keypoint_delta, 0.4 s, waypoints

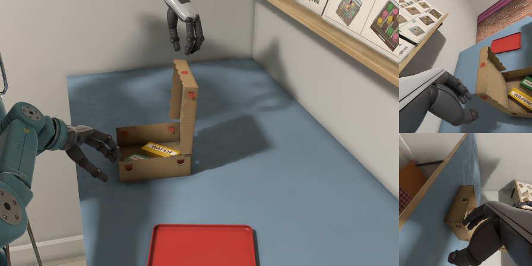R -203 599 934, 67 74 -7, 14 -4 99, 61, tips 15 10 125, 21 85 126, 4 85 125. L -42 425 1204, -2 100 -2, -74 0 67, 23, tips 16 -27 125, 21 -65 126, 4 -65 126. Base. Camera 1475, 0 48 87, 100 0 0

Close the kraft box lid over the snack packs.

R445553504563441520529448539t500495500i500504500m500504500 L546518434517500490490500513t500490500i500510500m500509500 B500499500
